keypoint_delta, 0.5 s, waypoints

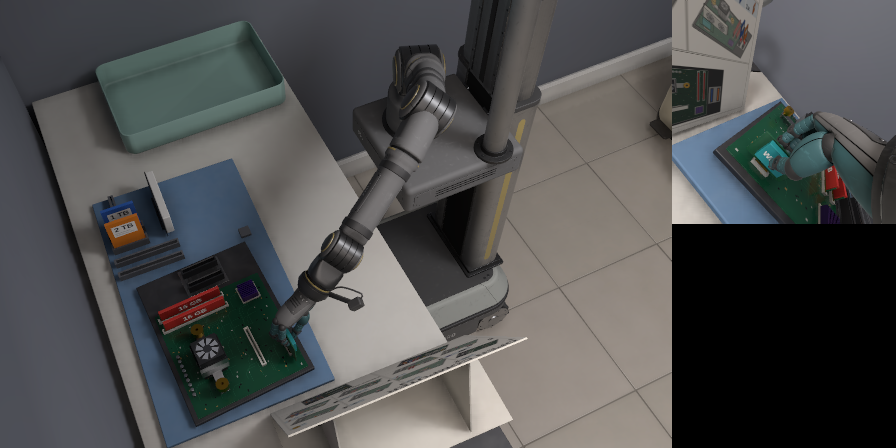R -116 1325 680, -13 99 -10, -83 -17 -54, 4, tips 12 29 104, 20 47 105, 4 46 105. Base. Camera 1398, -2 81 58, 100 2 0

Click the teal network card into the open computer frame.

R500499500505501503496499497t500497500i500503500m500503501 B500500500
